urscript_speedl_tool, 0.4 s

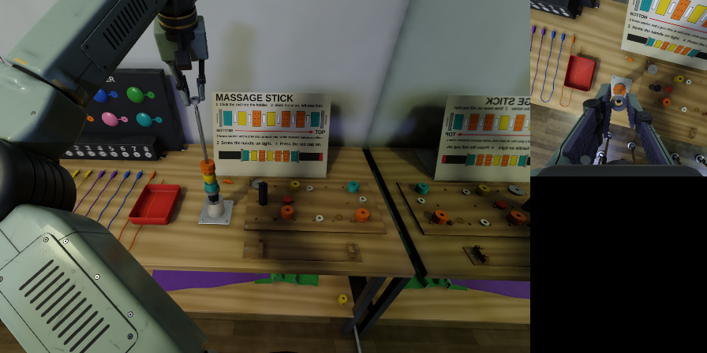R -157 229 534, -8 95 30, 98 2 21, 20. Base. Head 11 42. Camera 624, 0 67 75, 100 0 0

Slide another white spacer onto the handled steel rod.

speedl(in_tool([-0.028, 0.002, 0.085, 0.00, 0.11, 0.00]), a=5)
rq_move(226)
set_base([0.000, 0.000, 0.000])
set_head([0.00, 0.00])
